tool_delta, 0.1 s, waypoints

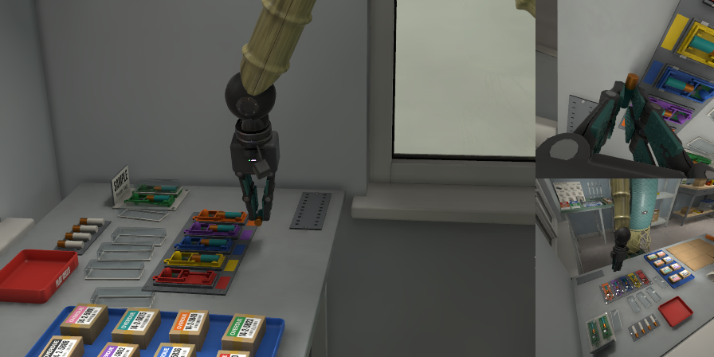R -36 571 1384, 3 97 23, -99 0 13, 13. Base. Camera 655, -1 35 94, 100 4 0

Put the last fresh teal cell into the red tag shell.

R554531488516500567487 B500500500
